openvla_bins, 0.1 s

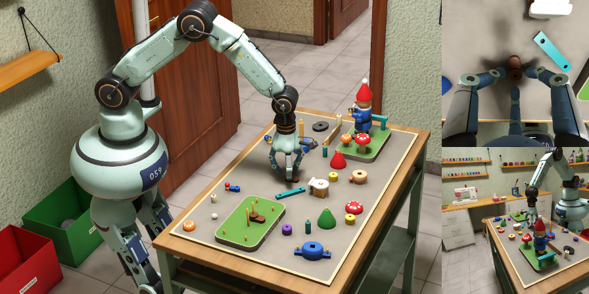R 213 76 1932, 9 85 52, -85 33 -40, 40, tips 0 -28 147, 24 15 147, -24 14 147. Base. Camera 1126, -9 -85 -52

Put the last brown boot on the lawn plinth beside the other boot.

129 130 129 128 128 128 72 128 128 128 128 128 128 128 128 128 128 128 128
